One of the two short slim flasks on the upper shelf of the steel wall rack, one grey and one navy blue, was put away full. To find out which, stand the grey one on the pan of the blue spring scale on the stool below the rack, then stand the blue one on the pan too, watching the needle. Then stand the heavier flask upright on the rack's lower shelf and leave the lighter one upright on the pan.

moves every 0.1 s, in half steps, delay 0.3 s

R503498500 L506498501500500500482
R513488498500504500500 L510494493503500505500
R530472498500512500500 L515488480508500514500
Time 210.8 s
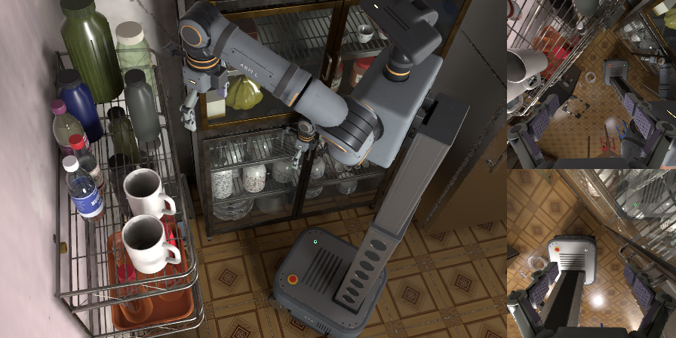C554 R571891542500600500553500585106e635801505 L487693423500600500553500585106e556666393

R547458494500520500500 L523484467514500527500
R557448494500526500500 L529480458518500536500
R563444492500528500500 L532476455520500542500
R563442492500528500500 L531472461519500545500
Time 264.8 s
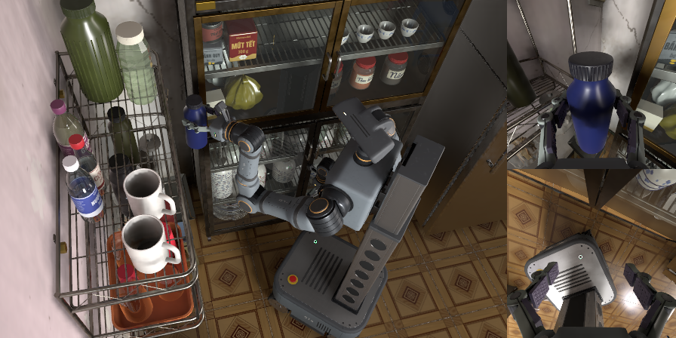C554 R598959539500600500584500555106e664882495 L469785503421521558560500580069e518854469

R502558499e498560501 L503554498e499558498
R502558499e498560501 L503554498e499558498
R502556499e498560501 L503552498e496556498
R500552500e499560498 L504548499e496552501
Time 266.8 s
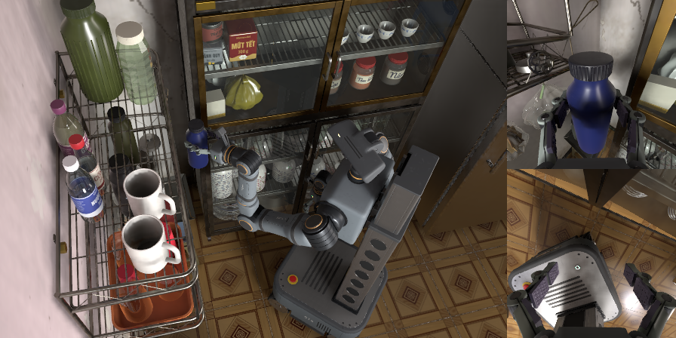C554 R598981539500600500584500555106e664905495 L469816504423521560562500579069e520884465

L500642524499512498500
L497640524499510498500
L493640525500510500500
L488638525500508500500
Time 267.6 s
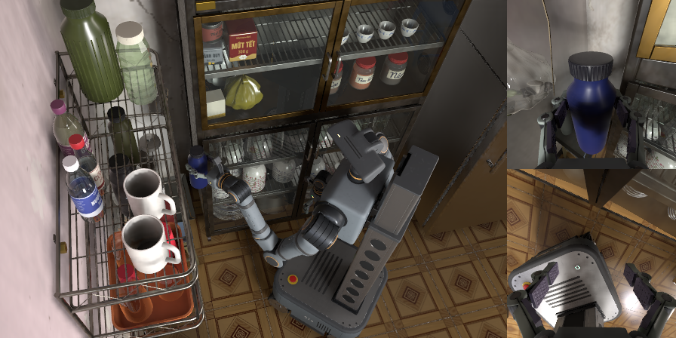C554 R598981539500600500584500555106e664905495 L466860511431520569571499571069e546913444

L435614529
L423608533500502500500
L415604535
L413598544
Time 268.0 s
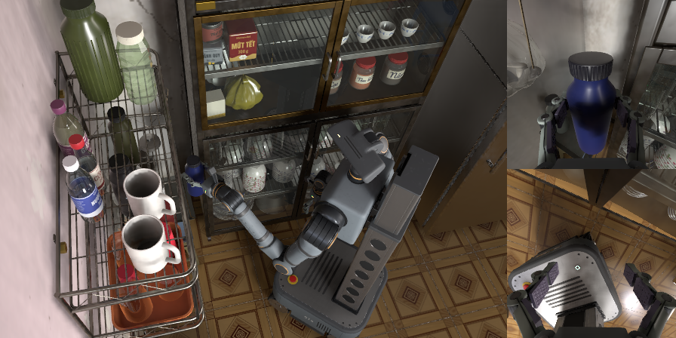C554 R598981539500600500584500555106e664905495 L461881515433521571573500569069e554916439

L415596550
L423594557
L432592560
L449590553
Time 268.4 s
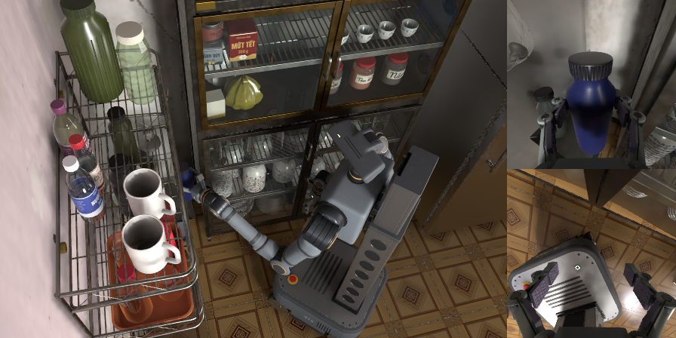C554 R598982539500600500584500555106e664905495 L449898521434521572574500568069e551915439

L466582541
L481570525
L492552513
L496534505
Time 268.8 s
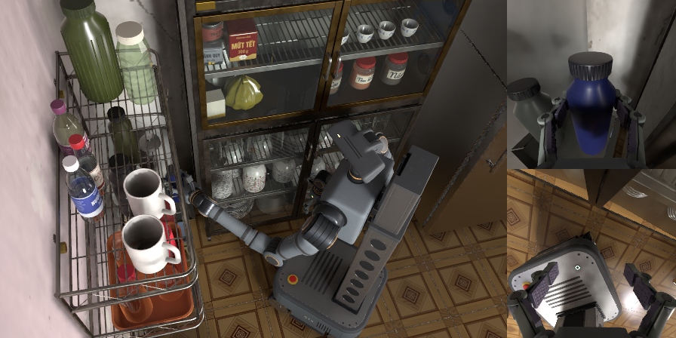C554 R598982539500600500584500555106e664905495 L437914530434520572574500568069e544912447

L500516503
L501506502
hold
hold
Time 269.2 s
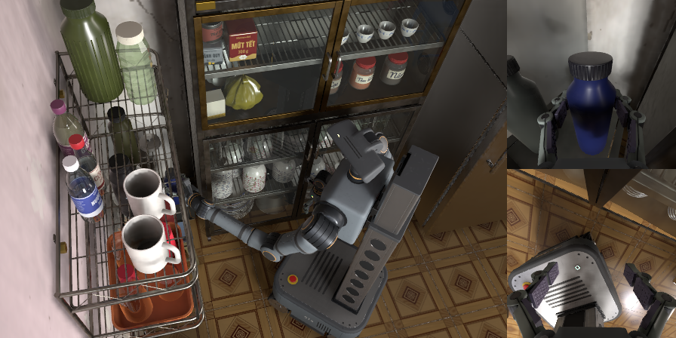C554 R598982539500600500584500555106e664905495 L435925533434521572573499568069e542910450

hold
L501506502499500498525
hold
hold
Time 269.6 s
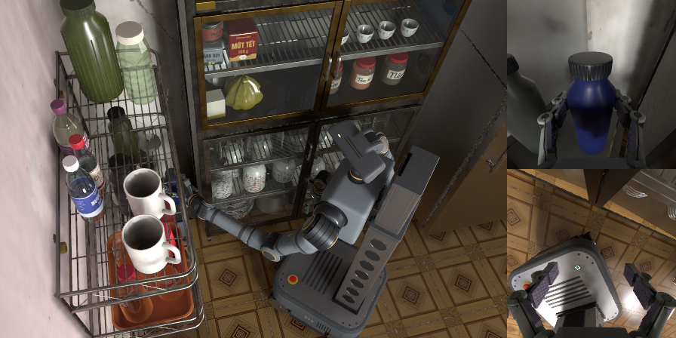C554 R598982539500600500584500555106e664905495 L435925533434520572573499568069e542910450

hold
hold
hold
L505498497
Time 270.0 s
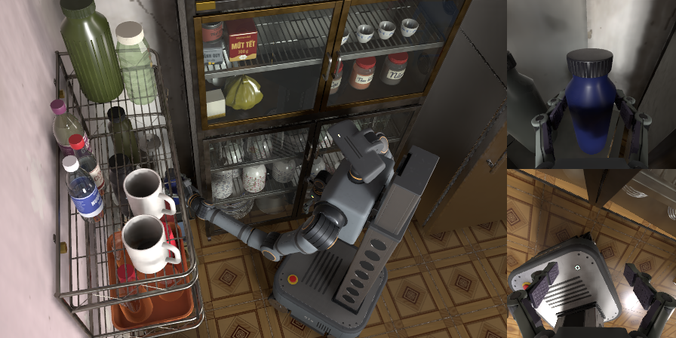C554 R598982539500600500584500555106e664906495 L435926533434521572573499568083e542910450

L517496483
L532492465
L545490446497500500500
L555486432495500496500
L561486416490500492500
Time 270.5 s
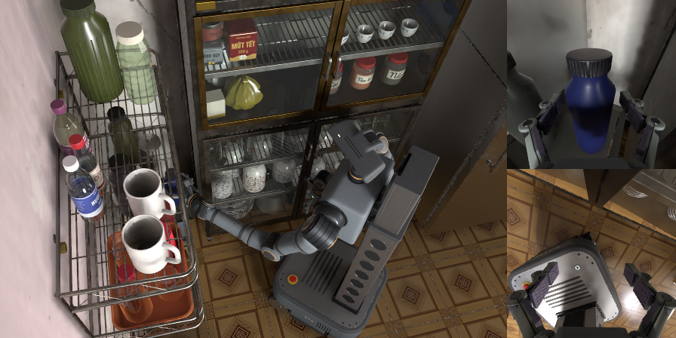C554 R598982539500600500584500555106e664905495 L435926533434521572573499568094e542910450

L567486404486500488500
L570484392481500484500
L574484387479500481500
L576484385476498476500
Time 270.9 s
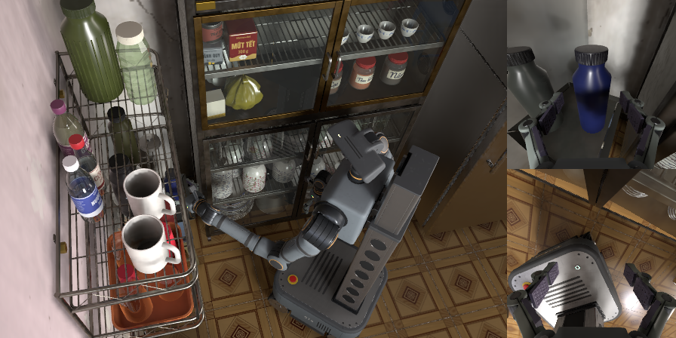C554 R598982539500600500584500555106e664905495 L443925524434524571573500568094e550915441

L577484387472498474500
L578484389469496470500
L578482391469496470500
L573484402470494472500
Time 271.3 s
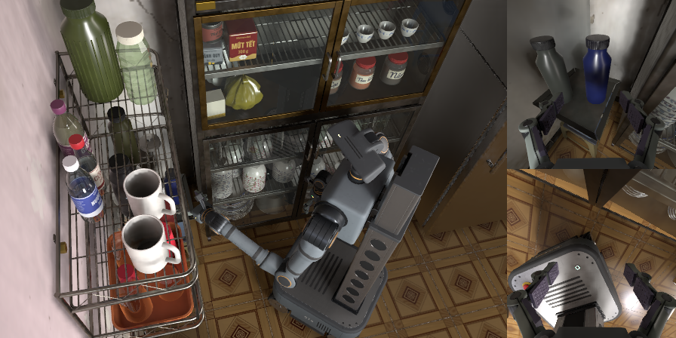C554 R598982539500600500584500555106e664906495 L453923507437537568573500568094e556917424

L565486415473494475500
L546490443480496482500
hold
L511496488495500493500
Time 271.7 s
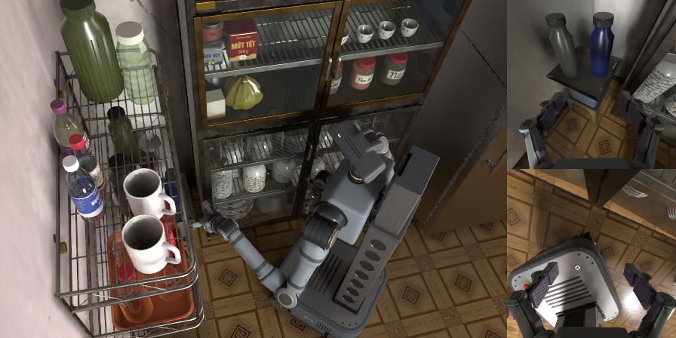C554 R598982539500600500584500555106e664906495 L465921490442556559571500570094e555911403

hold
hold
L502498499
L500498503501500502500
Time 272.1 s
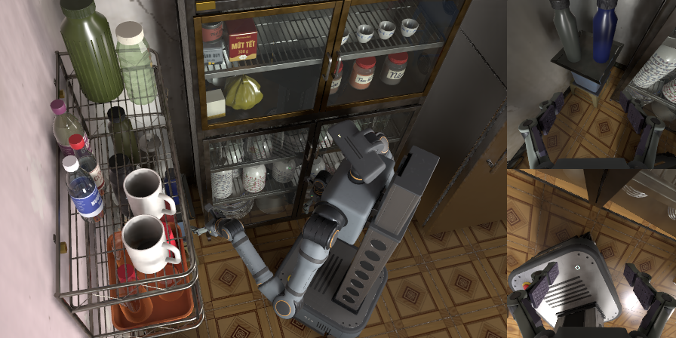C554 R598982539500600500584500555106e664906495 L470920483446565553570500571094e551905393

L487504524506502508500
L470510548512502514500
L452518578521504522500
L441522597526504526500
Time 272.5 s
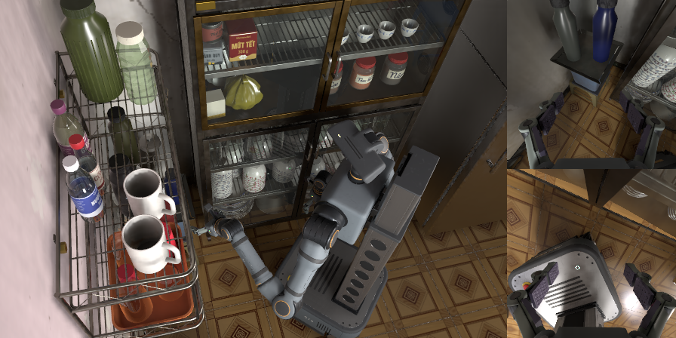C554 R598981539500600500584500555106e664906495 L470920483446566553570500571094e551905393

L436524611530504528500
L434524615530504528500
L437526613526504526500
L441524607523502523500
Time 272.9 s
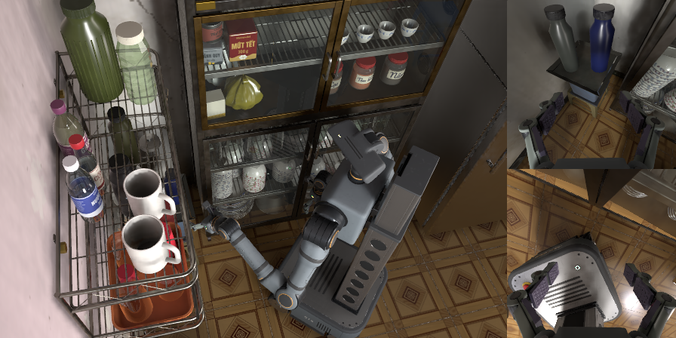C554 R598981539500600500584500555106e664906495 L464922492442556559571500570094e556913407

L446524594518500519500
L452520581514500512500
L466514553509500509500
hold
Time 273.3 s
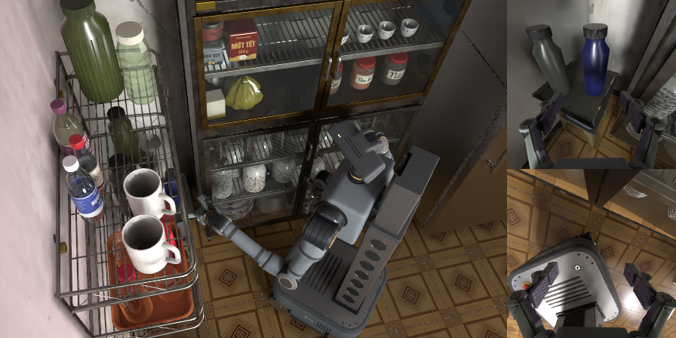C554 R598981539500600500584500555106e664906495 L455926507438541567573500568094e557917427

hold
hold
hold
L500498500
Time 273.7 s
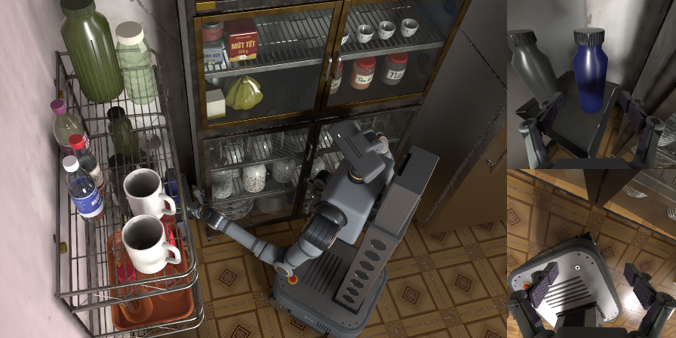C554 R598982539500600500584500555106e664905495 L448929519435531570573500568094e554916438

L498498504
L484504519
L467510536
L452518551
L449520556
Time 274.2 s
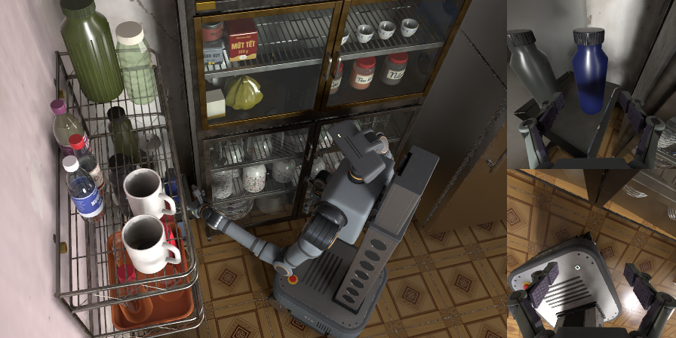C554 R598982539500600500584500555106e664905495 L448930520435531570573500568094e554916438

L452518553
L459516546
L468512535
L476510524500500500460
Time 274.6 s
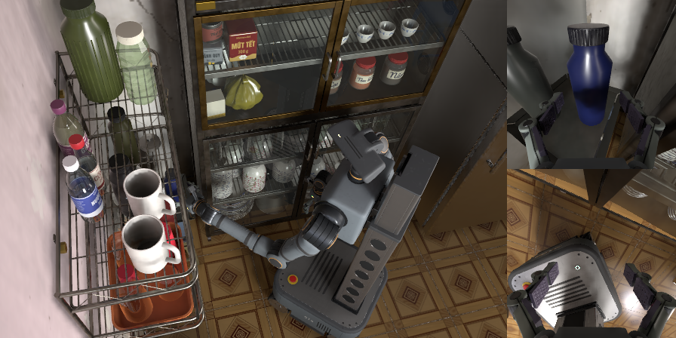C554 R598982539500600500584500555106e664906495 L441932527435531570573500568094e548914444

L484506516500500500460
L491502509500500500460
hold
L501498502500500500460
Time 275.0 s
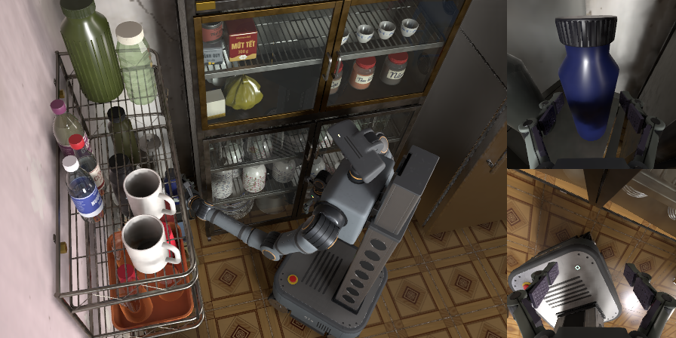C554 R598982539500600500584500555106e664905495 L435935533435531570573500568094e542909450

L501498502500500500460
L501498502500500500490
L501498502500500500490
L503498500500500500490
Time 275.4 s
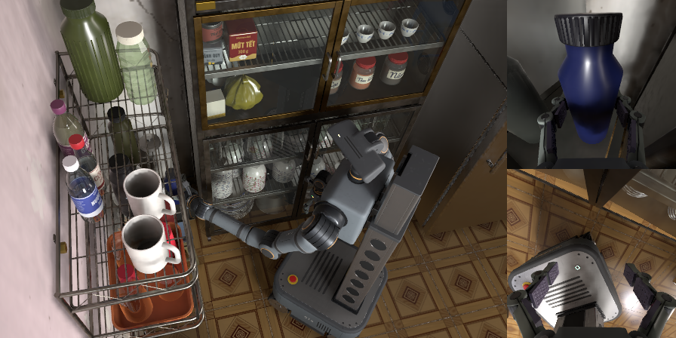C554 R598982539500600500584500555106e664905495 L435935534435531570573500568069e540908451

hold
hold
hold
L502480499
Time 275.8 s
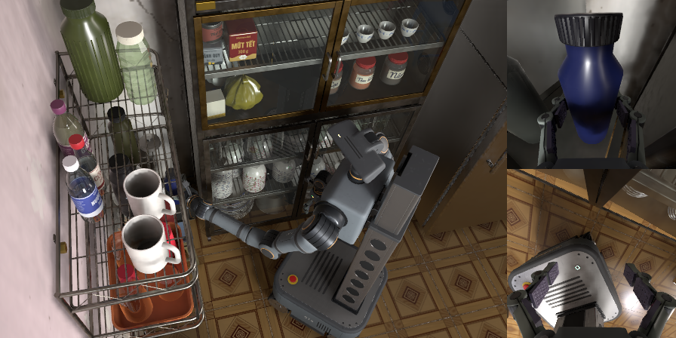C554 R598982539500600500584500555106e664905495 L435935534435531570573500568069e540908452

L502460499
L500432500
L500406500
L502396499
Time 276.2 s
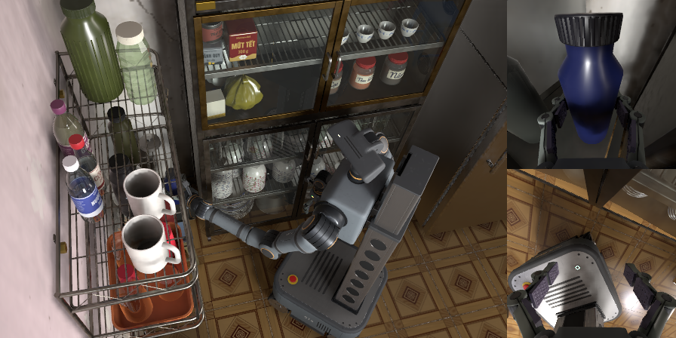C554 R598982539500600500584500555106e664905495 L435935534435531570573500568069e540908452

L502404499
L502428499
hold
hold
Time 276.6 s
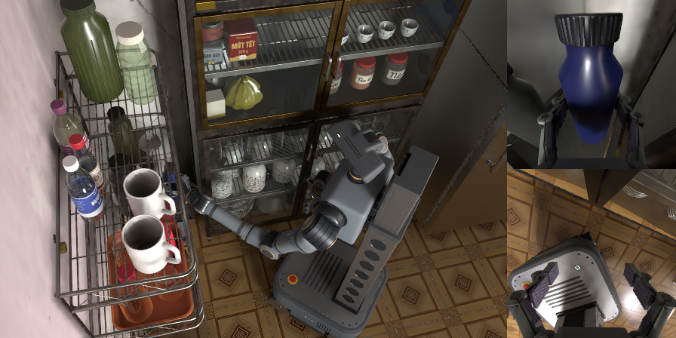C554 R598982539500600500584500555106e664905495 L435923534436532570573500568069e541909451

hold
hold
hold
hold
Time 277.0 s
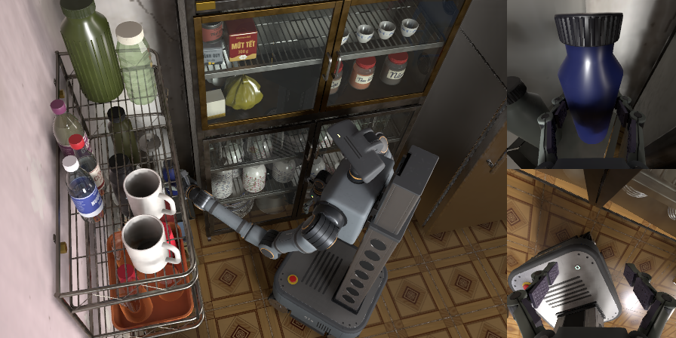C554 R598982539500600500584500555106e664905495 L435917534435531570573500568069e540908452

hold
hold
L501494502
hold
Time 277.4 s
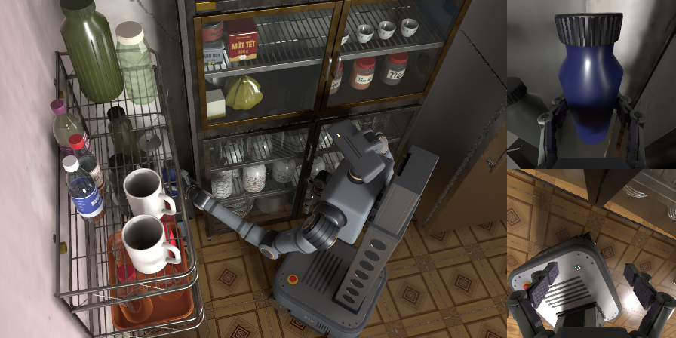C554 R598982539500600500584500555106e664905495 L435916534435531570573500568069e540908452

hold
hold
hold
L521472481498500501500
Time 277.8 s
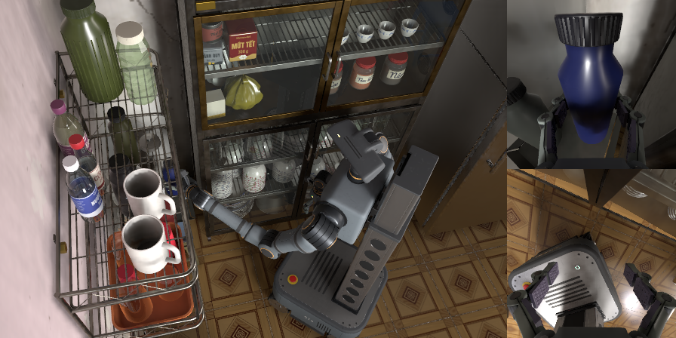C554 R598982539500600500584500555106e664905495 L434917534435531570573500568069e540908452

L538452461498502501500
L561428440497502502500
L575414433498504504500
L584406436
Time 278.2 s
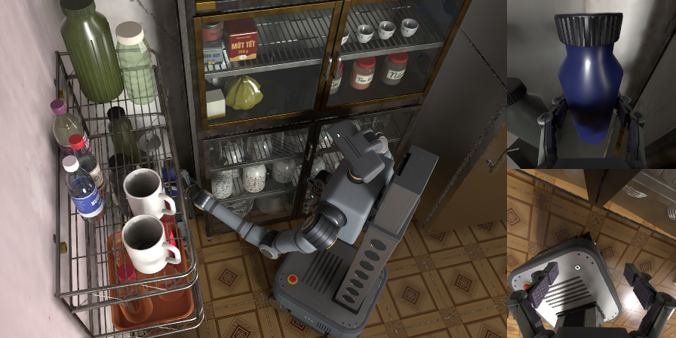C554 R598982539500600500584500555106e664905495 L435915533435531570573500568069e540908452

L590400444
L591396453500502503500
L588388458500500503500
L581380462501498504500
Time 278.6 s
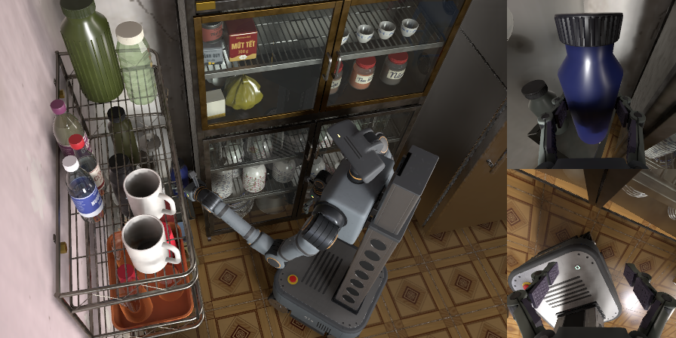C554 R598982539500600500584500555106e664905495 L446903523436532570574502567069e546913444

L572372464502496503500
L561364465502494503500
L548358464504494502500
L535352466505492504500
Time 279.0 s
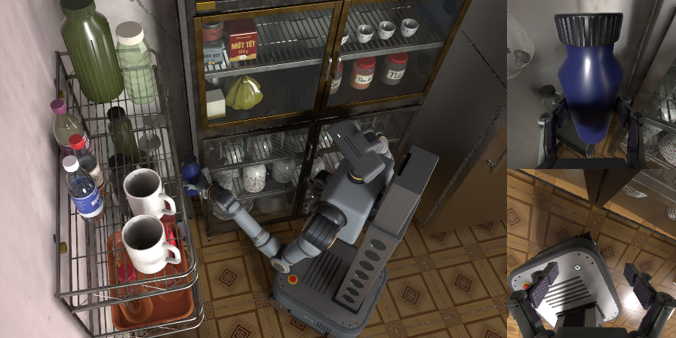C554 R598982539500600500584500555106e664905495 L459887517436531570574503567069e551915441

L526348464505490504500
L519346465506488505500
L515342465506488505500
L512342465506486508500
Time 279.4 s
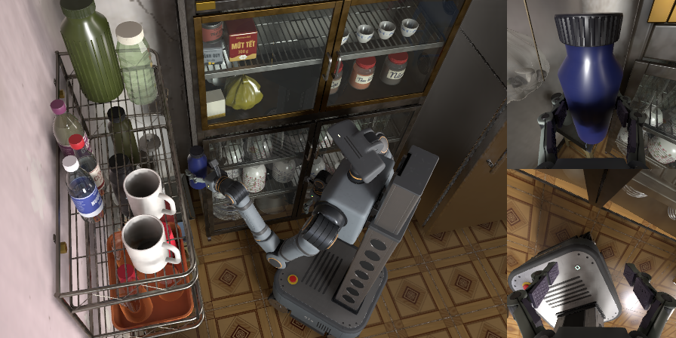C554 R598982539500600500584500555106e664905495 L466867512433530568572502570069e548913444

L512340465506486508500
L515342465507486510500
L516342464508486511500
L518342463509484513500
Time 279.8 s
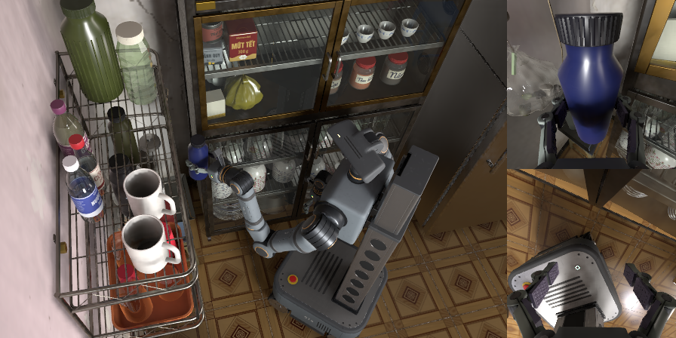C554 R598982539500600500584500555106e664905495 L468844506428527564567502574069e535905451

L519342465510484515500
L523342464509482516500
L526344464510482518500
L530346462508480519500
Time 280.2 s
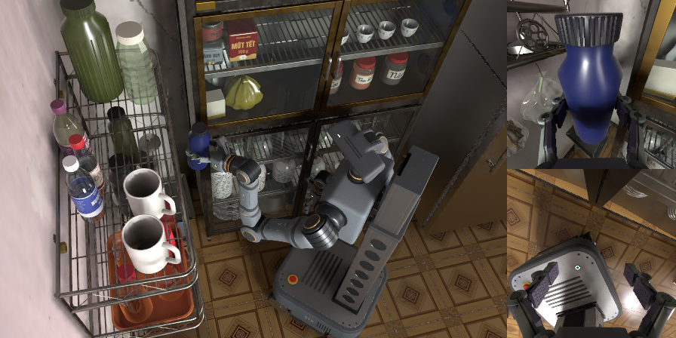C554 R598982539500600500584500555106e664905495 L470820501422521559561503579069e523891460

L530348462508480521500
L527352459506478523500
L524356454506478525500
L515366448504476527500
